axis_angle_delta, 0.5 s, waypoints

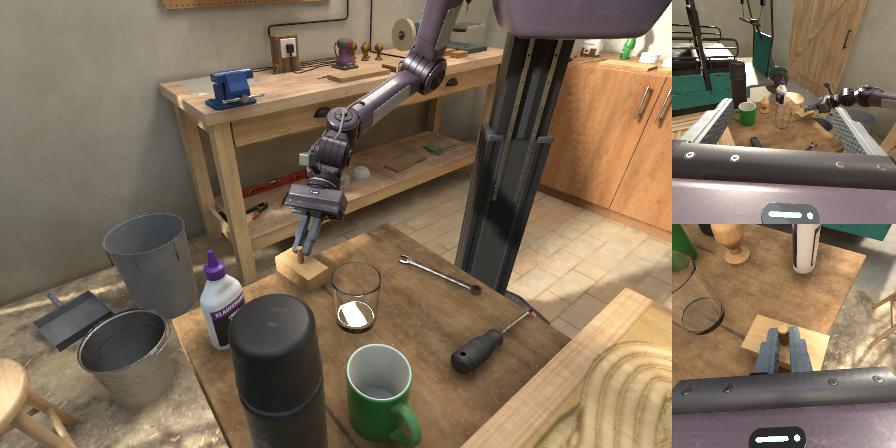R 394 -484 61, 78 -17 -60, -21 -98 0, 10. L 414 78 382, 24 -96 -10, -97 -25 2, 110. Camera 945 -322 486, -82 -14 -55, -16 99 -2

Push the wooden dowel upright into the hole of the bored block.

right position: -0.1 0.1 -1.1; rotation: 0.30 0.95 -0.03 0.7; gripper: 0.0
left position: -0.1 0.1 0.0; rotation: 0.52 -0.85 0.10 0.1
